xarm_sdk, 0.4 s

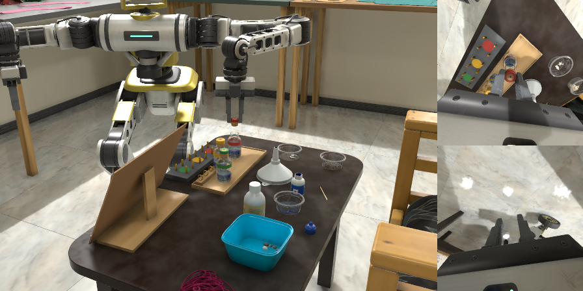R 361 -339 173, 0 -1 -100, -86 -51 0, 30. L 348 319 133, 0 0 -100, -3 100 0, 23. Base. Camera 1608 360 586, -92 -7 -39, -7 100 -1
right.set_servo_cartesian([361.1, -338.8, 172.6, -179.9, -0.4, -59.6])
right.set_gripper_position(235)
left.set_servo_cartesian([347.6, 319.1, 133.4, -179.8, 0.3, -178.2])
left.set_gripper_position(175)
base.move(0.0, 0.0, 0.0)

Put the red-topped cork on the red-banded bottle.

left.set_servo_cartesian([347.6, 320.0, 122.4, -180.2, -0.3, -178.2])
left.set_gripper_position(0)
base.move(0.1, 0.0, 0.0)
